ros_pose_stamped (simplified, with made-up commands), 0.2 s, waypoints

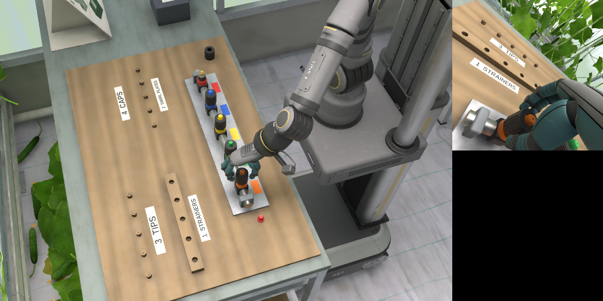R 394 165 95, 0 0 -100, 95 -31 0, 35, tips 13 15 105, 20 63 105, 5 63 105. Base. Camera 625 767 1135, -17 -54 -82, -95 30 0
pose: {position: {x: 0.3940, y: 0.1651, z: 0.0949}, orientation: {x: 0.808, y: 0.589, z: -0.001, w: 0.001}}
gripper: {position: 0.0349}
thumb: {thumb_x: 0.0132, thumb_y: 0.0154, thumb_z: 0.1049}
index: {index_x: 0.0204, index_y: 0.0628, index_z: 0.1053}
middle: {middle_x: 0.0049, middle_y: 0.0630, middle_z: 0.1055}
base: {forward: 0.0000, left: 0.0000, turn_left: 0.000}

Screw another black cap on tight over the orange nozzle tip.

pose: {position: {x: 0.3939, y: 0.1667, z: 0.0956}, orientation: {x: 0.576, y: 0.817, z: -0.001, w: 0.001}}
gripper: {position: 0.0352}
thumb: {thumb_x: 0.0131, thumb_y: 0.0155, thumb_z: 0.1049}
index: {index_x: 0.0203, index_y: 0.0628, index_z: 0.1052}
middle: {middle_x: 0.0049, middle_y: 0.0630, middle_z: 0.1054}
base: {forward: 0.0001, left: 0.0000, turn_left: 0.000}
